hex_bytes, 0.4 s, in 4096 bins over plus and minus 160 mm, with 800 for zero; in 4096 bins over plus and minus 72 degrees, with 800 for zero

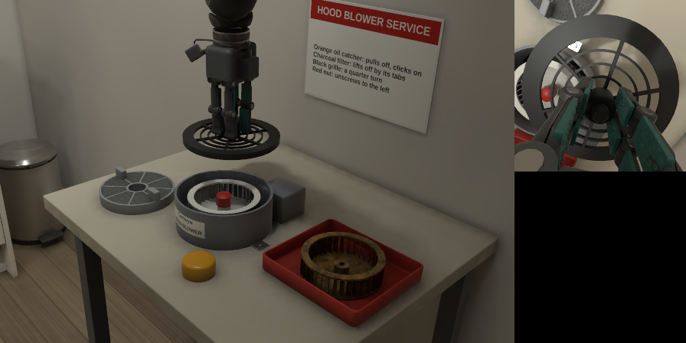R -38 377 975, 1 100 1, 58 -1 81, 29. Camera 532, 1 44 90, 100 -2 0

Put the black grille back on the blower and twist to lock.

62549095180380162FD63
